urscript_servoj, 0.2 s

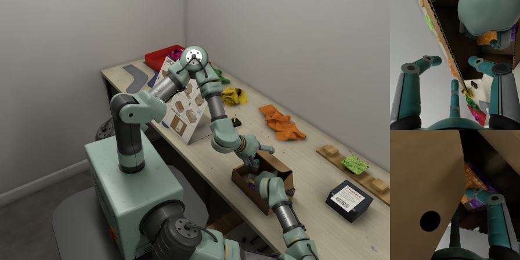R joints 64 35 -75 112 -149 61 56, 561 -7 65, 48 59 -66, -83 7 -55, 46, tips 0 -31 147, 27 16 146, -27 15 147. L joints 124 8 -122 125 -153 90 -68, 542 17 212, 79 0 -61, -60 -19 -77, 61, tips 0 38 147, 33 -19 146, -33 -19 146. Torso joints 331. Base. Camera -115 -545 984, 41 65 -63, 86 -51 3
servoj([1.1135, 0.6095, -1.3146, 1.9605, -2.5979, 1.0614, 0.9798]) # right
rq_move(173) # right
set_thumb([0.000, -0.031, 0.147]) # right
set_index([0.027, 0.016, 0.146]) # right
set_middle([-0.027, 0.015, 0.147]) # right
servoj([2.1608, 0.1457, -2.1220, 2.1797, -2.6684, 1.5648, -1.1936]) # left
rq_move(146) # left
set_thumb([0.000, 0.038, 0.147]) # left
set_index([0.033, -0.019, 0.146]) # left
set_middle([-0.033, -0.019, 0.146]) # left
set_torso([0.331])
set_base([0.000, 0.000, 0.0000])

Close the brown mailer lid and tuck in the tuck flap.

servoj([1.1085, 0.6104, -1.3136, 1.9588, -2.5984, 1.0552, 0.9803]) # right
rq_move(168) # right
set_thumb([0.000, -0.032, 0.147]) # right
set_index([0.030, 0.018, 0.148]) # right
servoj([2.2078, 0.1626, -2.0586, 2.2164, -2.5562, 1.5665, -1.2246]) # left
rq_move(145) # left
set_middle([-0.033, -0.020, 0.146]) # left
set_base([0.000, 0.000, 0.0003])
